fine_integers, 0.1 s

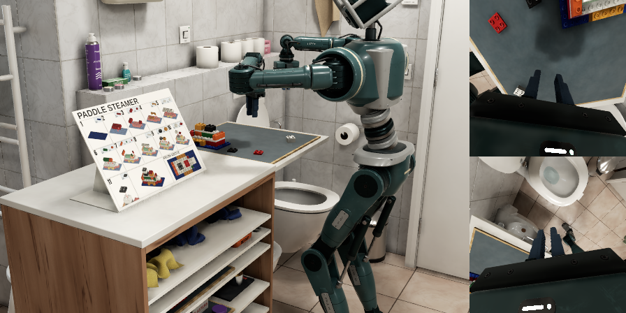R 548 -296 1034, -1 -1 -100, -62 -79 1, 12. L 445 135 1004, 1 0 -100, 92 -39 1, 29. Base. Camera -767 1927 1506, 56 -77 -30, -81 -59 0
54788,-29646,103350,29612,-10273,-74,1239,44490,13513,100423,26125,17402,145,2875,0,0,0

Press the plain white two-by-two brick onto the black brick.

54799,-29652,103336,29614,-10272,-69,1239,39481,9494,100222,27523,15243,-9,2875,-5,5,0
